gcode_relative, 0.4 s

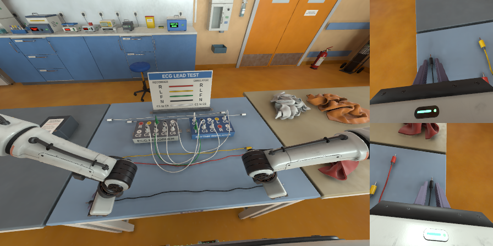R 290 -379 17, -1 -65 -76, -100 1 0, 24. L 283 312 17, -2 64 -77, 100 2 0, 24. Base. Head -4 46. Camera 150 -6 535, 70 -5 -72, -7 -100 0

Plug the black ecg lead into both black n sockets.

T1 G91 G1 X0.4 Y0.3 Z0.1 A-0.2 B-0.1 C0.0 S1.8
T2 G91 G1 X0.1 Y0.0 Z-0.4 A0.1 B-0.1 C0.0 S4.0
